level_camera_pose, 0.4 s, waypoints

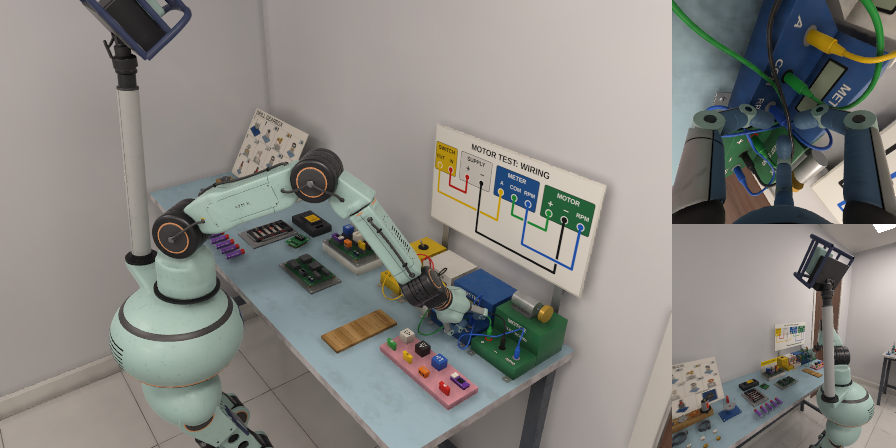R 330 929 1186, 59 69 42, 57 -73 38, 25, tips 0 -21 133, 18 10 132, -18 10 132. Base. Camera 998, -1 48 88, 100 2 0
R582732546559569542557427538025t500500500i500500500m500500500 B500500500

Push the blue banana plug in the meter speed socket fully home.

R583732547560569542557427538024t500502500i499499501m502499501
